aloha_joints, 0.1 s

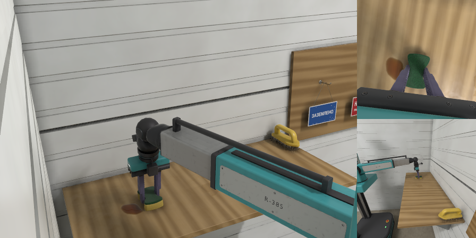R joints -20 93 179 -3 -84 20, 751 241 24, 17 0 -98, 1 -100 0, 41. Torso joints 679. Camera -279 533 691, 87 -35 -34, -39 -92 -5
[-0.352, 1.626, 0.179, -0.059, -1.462, 0.348, 0.32, 0.679]

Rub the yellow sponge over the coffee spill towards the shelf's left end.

[-0.380, 1.614, 0.188, -0.063, -1.453, 0.377, 0.31, 0.679]
